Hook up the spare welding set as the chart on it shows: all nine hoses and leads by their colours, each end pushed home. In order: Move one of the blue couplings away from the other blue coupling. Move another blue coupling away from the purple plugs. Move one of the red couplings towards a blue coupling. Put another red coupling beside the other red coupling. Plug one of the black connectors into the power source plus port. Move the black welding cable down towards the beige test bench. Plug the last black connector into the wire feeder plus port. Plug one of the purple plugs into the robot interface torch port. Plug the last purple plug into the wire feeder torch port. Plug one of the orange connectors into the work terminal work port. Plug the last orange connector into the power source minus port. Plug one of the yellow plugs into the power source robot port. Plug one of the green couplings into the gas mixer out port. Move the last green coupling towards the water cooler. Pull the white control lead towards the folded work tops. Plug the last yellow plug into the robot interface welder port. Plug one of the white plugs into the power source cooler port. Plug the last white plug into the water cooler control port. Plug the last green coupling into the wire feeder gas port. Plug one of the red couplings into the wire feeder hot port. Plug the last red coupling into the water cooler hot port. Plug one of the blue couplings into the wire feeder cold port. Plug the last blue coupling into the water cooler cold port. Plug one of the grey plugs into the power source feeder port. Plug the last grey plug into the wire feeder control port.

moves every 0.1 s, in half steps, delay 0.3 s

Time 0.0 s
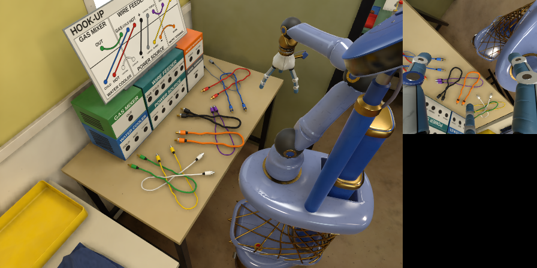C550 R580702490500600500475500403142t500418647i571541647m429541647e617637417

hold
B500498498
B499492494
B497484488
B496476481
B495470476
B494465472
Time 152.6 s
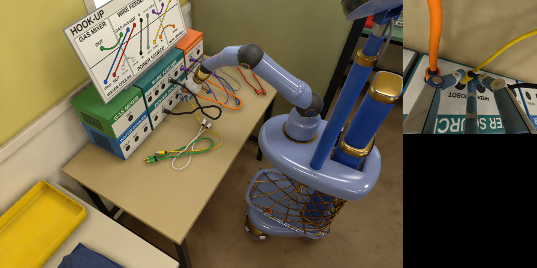C550 R471761534448585507450476417009t500482649i504509646m495508646e544660478

hold
R496500500500502498500
R490498501498504496500
R488498503498504498500
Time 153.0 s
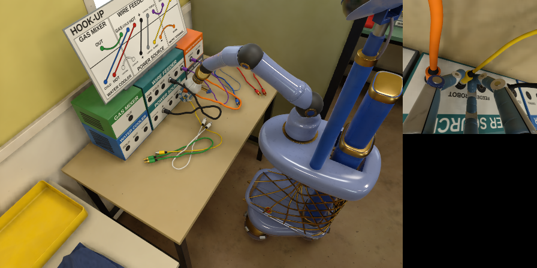C550 R471761535448585507450476417009t500482649i504509646m495508646e544660478

R489500505t500538476i468470460
R489500507
R489500509
R491500507
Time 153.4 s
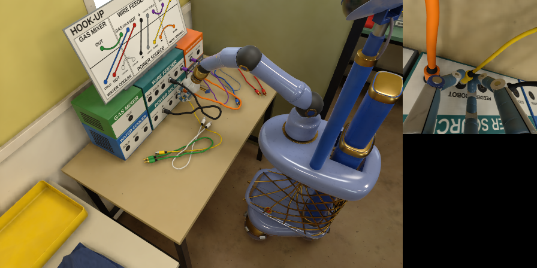C550 R469761535450586507447476418009t500482649i504509646m495508646e543661477

R493500505500500500500
hold
hold
hold
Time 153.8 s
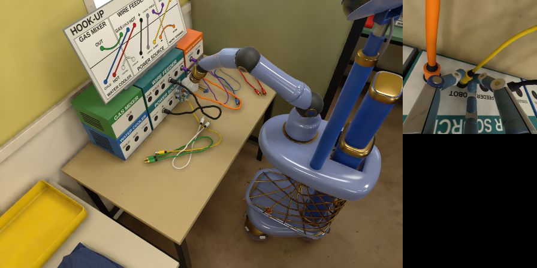C550 R467761536450586507447476418008t500482649i505508646m495508646e541663478

hold
hold
R487498505498504498500
R479498508497508494500
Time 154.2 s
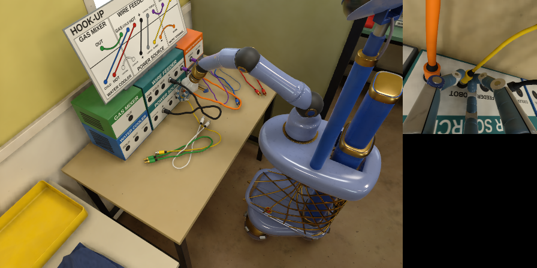C550 R467761536450586507447476418008t500482649i505508646m495508646e541663478

R477500510496508496500
R479500510t500540473i466476464
R483500508500502500500
hold
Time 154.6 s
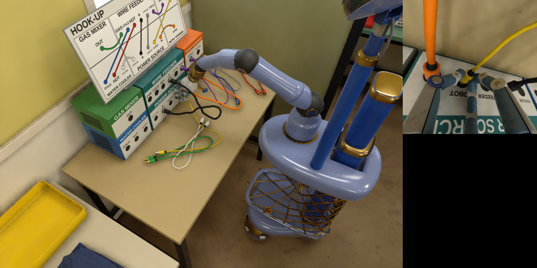C550 R466761536451587507445476420008t500482649i506508646m496508646e540665477

R492502501502498502500
R498502498502496504500
R500502496502496502500
R502502496502496502500
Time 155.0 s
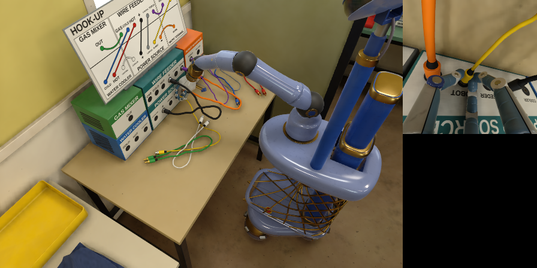C550 R465760537454589507442476422008t500481649i507507647m498508645e539667477

R498500500
R492500501
R492500501
hold
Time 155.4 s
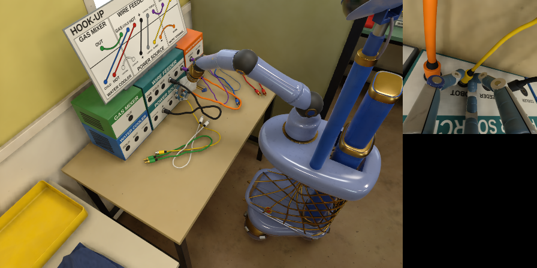C550 R466761537453588508444476421008t500481649i506508647m496508646e540665477

hold
Rt500507494i498495497m499495498
Rt500490497i504498500m493498501
Rt500490496
Rt500490495i504497500
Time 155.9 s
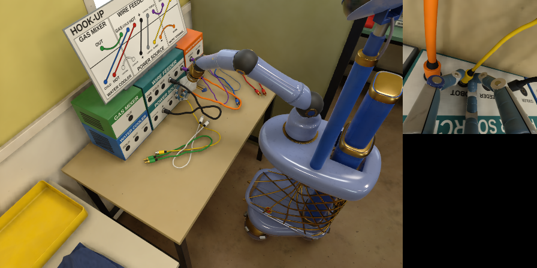C550 R466761537452588507444476421008t500482649i506508647m497508646e540665477

Rt500483499i504497500m491499502
Rt500490502i505496500m486499502
Rt500495504i505496501m482499503
Rt500501503i503496501m481498503
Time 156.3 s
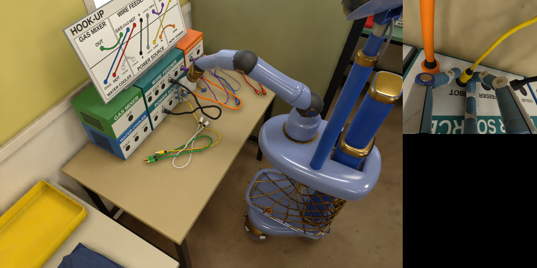C550 R465761537452587507445476420016t500472645i509507646m495506646e540665477

Rt500502502i500497501m480499503
hold
R495498508
hold
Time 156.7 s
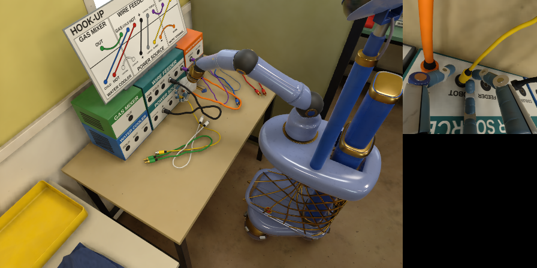C550 R465761536451587507445476420025t500462648i514505647m491505646e540665477

R495496506
R506484499
R522470486
R549468471i497503498m505503501
R575470457t500501500i497503499m515504500
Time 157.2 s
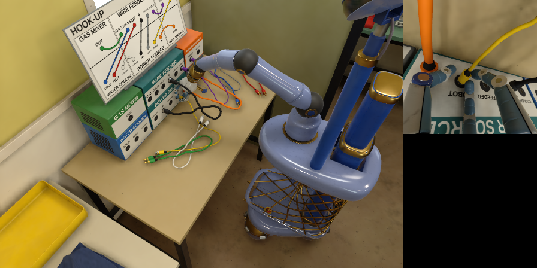C550 R465761536451587507445476420025t500463649i512504648m490505645e540665477

R596468450t500503499m513502499
R600460446m504499499
R573432459t500503498
R541404476t500502499
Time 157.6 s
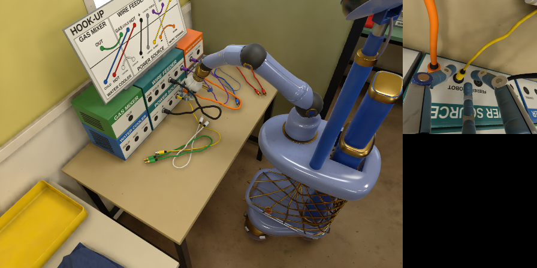C550 R475755530451587508445476420026t500463649i510505647m486507648e548655473

R519408490
R506428499t500501500
R500460502
R498486500
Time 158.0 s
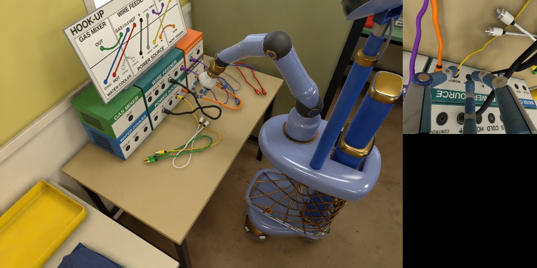C550 R490743522451587508445476420021t500467647i510506647m490506647e566640466

hold
R500500500
hold
B500505500
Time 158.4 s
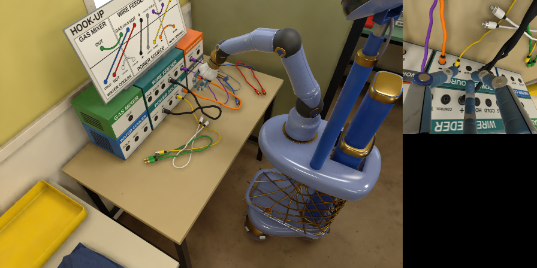C550 R492730521452587507444476420021t500468647i510506647m490506647e571637464

B500515500
B500526500
B500535500
B501541499
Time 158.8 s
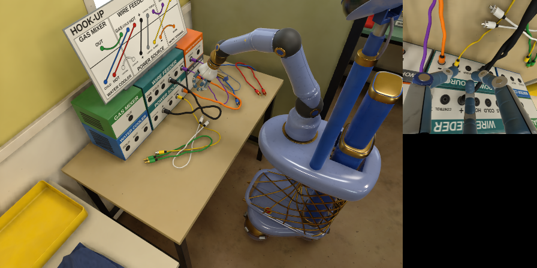C550 R491730520452587507444476420021t500468647i510506647m490506647e571637464

B501544499
B500543500
B500541500
B500536500
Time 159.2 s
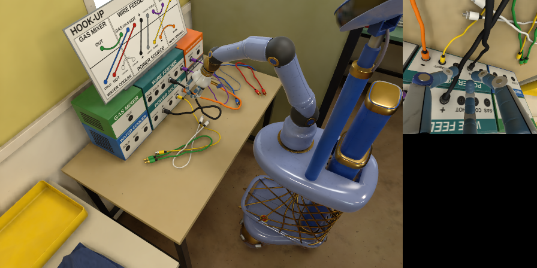C550 R482730507452587507444476421021t500468647i510506647m490506647e563637452

B500527500
B500516500
hold
hold
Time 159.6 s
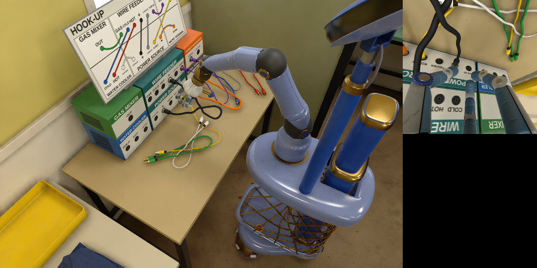C550 R474730492452588507444476420021t500468647i510506647m490506647e554637437

hold
hold
hold
hold
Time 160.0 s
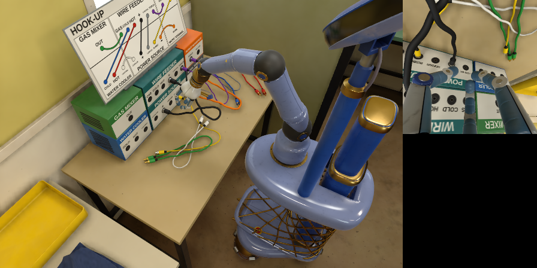C550 R473730490452587507444476421021t500468647i510506647m490506647e552637433

hold
R486512478502490500500
R470526457506478499500
R460538444510472499500
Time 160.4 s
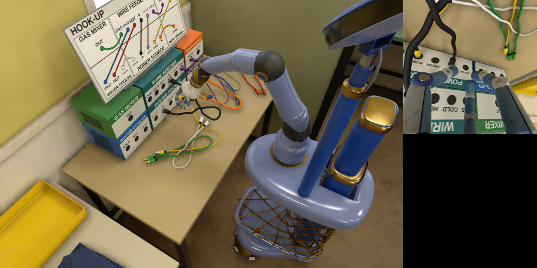C550 R472730490452587507444476421021t500468647i510506647m490506647e552637433

R454542435510468499500
R453544431510466499500
R451544429510464501500
R451542429510464503500
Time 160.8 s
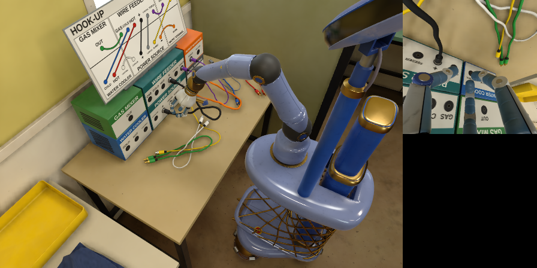C550 R466737481452588504458481411021t500468647i510506647m490506647e549639432

R451544431510464503500
R451544431510464503500
R453544429510466505500
R453542429509466507500
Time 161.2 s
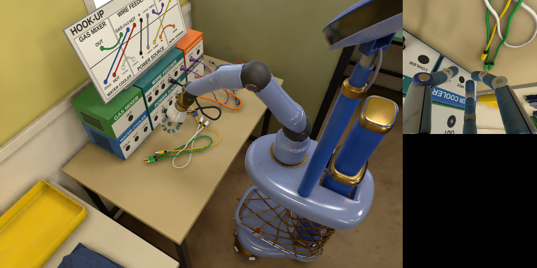C550 R455747465452588498484488402021t500468647i510506647m490506647e541644429

R453542433509466507500
R456538439508468505500
R465530450506474505500
R481516472504486504500
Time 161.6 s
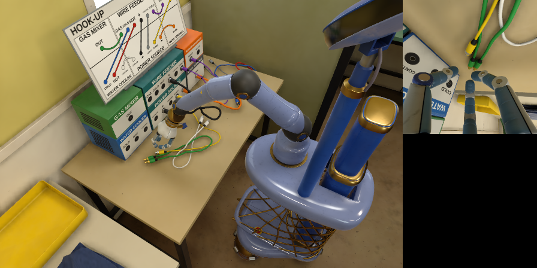C550 R444756450451587492510496401021t500468647i510506647m490506647e533650427

hold
hold
R500498500
hold
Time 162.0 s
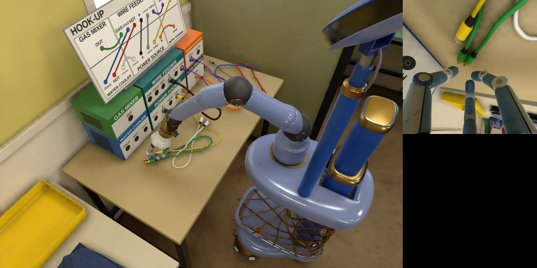C550 R438762441451586488525500403021t500468647i510506647m490506647e528656426

hold
hold
R500500498
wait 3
Rt500489500
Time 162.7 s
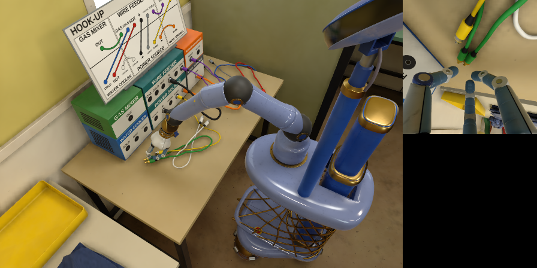C550 R438762441450586488525500403021t500468647i510506647m490506647e528656426

hold
hold
hold
hold
hold
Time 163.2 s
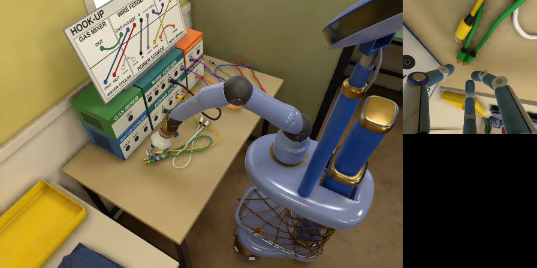C550 R438762441450586488525500403027t500458647i510506647m490506647e528656426

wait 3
R500520498498502500500
R501540494
R500546496500502500500
R500538500
R500532502
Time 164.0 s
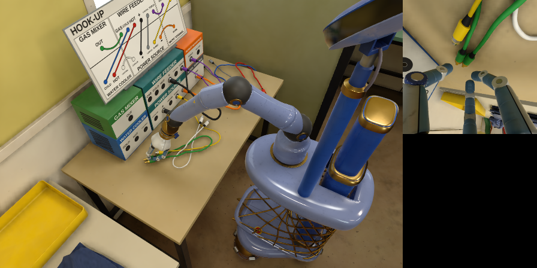C550 R438765440450586487524500403028t500457647i510506647m490506647e527657427

R500526502
R502518500
Rt500503499
Rt500503499i504501501
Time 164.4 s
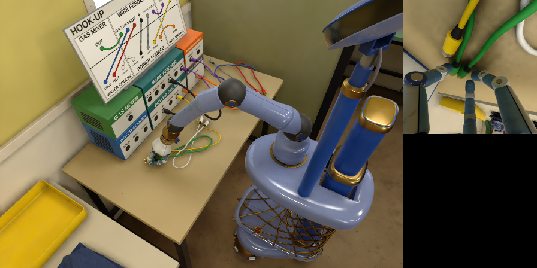C550 R438772441450586488523500403029t500455647i510506647m490506647e524661429

Rt500504499i506501502m500500499
Ri508501503
Ri510501504m500499499
Rt500504500i509500504m502498499
